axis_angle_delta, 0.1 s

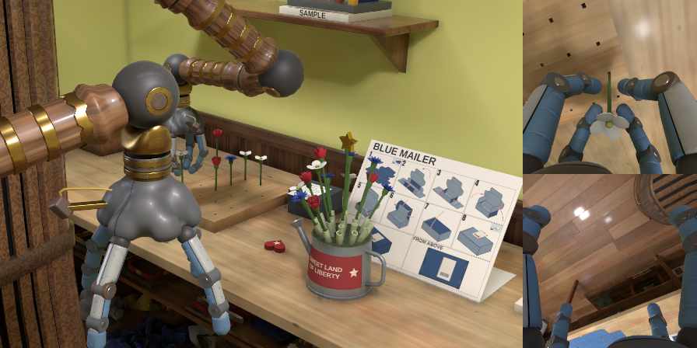R 497 -232 327, 0 0 -100, 0 100 0, 195, tips 0 -110 179, 109 0 179, 0 109 179, -109 0 179. L -98 670 140, 2 0 -100, 22 -98 1, 38, tips 0 29 178, 29 0 178, 0 -29 178, -28 0 178. Camera 1037 -911 816, -46 82 -34, 87 49 2

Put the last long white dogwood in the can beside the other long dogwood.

right position: 0.0 0.0 0.0
left position: 0.2 0.1 -2.7; rotation: 0.99 0.16 -0.02 0.2; gripper: 3.4; thumb: 0.0 -0.3 0.1; index: -0.3 0.0 0.1; middle: 0.0 0.3 0.1; ring: 0.3 0.0 0.1
